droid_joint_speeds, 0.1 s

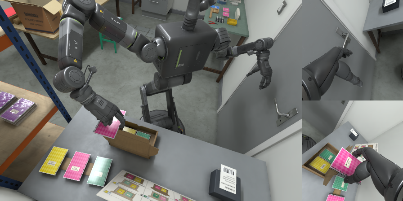R joints 23 132 -44 107 -15 56 92, 275 -476 1139, 5 -4 -100, 60 80 0, 83, tips 15 -1 125, 24 97 126, 6 97 125, -10 43 56, -22 42 50. L joints -28 41 65 139 72 -98 3, 226 441 1045, 0 0 -100, -100 0 0, 96, tips 15 12 123, 21 -106 124, 4 -106 125, -13 -107 122, -28 -104 102. Torso joints 360. Base. Camera 616 -478 1689, -55 28 -79, 37 93 8

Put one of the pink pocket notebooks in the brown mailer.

[0.26, 0.21, -0.22, 1.06, -0.15, -0.76, 0.22, 0.29, 0.000, 0.000, 0.000, 0.000, 0.000, 0.000, 0.000, 0.000, 0.000, 0.000, 0.000, 0.000, 0.000, 0.000, 0.000, 0.00, 0.00, -0.02, 0.00, -0.01, 0.01, 0.00, 0.00, 0.000, 0.000, 0.000, 0.000, 0.000, 0.000, 0.000, 0.000, 0.000, 0.000, 0.000, 0.000, 0.000, 0.000, 0.000, 0.003, 0.000, 0.000, 0.00]
